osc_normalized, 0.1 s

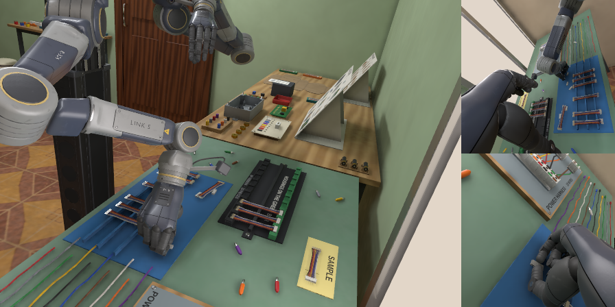R 390 -347 -2, 0 -1 -100, 16 -99 1, 0, tips 18 36 106, 19 56 107, 7 44 73, -10 41 65, -22 39 59. L 249 40 319, 10 -24 -97, -37 89 -26, 96, tips 15 12 123, 21 -106 124, 4 -106 125, -13 -107 122, -28 -104 102. Base. Camera 633 -815 490, -25 87 -44, 94 33 12

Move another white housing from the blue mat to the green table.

[0.001, 0.000, 0.003, 0.000, 0.000, 0.000, 1.00, 0.000, 0.007, -0.001, 0.001, -0.003, -0.006, 0.000, 0.000, -0.010, 0.000, 0.000, 0.000, 0.000, 0.000, 0.000, 0.000, 0.000, 0.000, 0.000, 0.000, 0.000, -1.00, 0.000, 0.000, 0.000, 0.000, 0.000, 0.000, 0.000, 0.000, 0.000, 0.000, 0.000, 0.000, 0.000, 0.000, 0.000, 0.000, 0.000, 0.000]
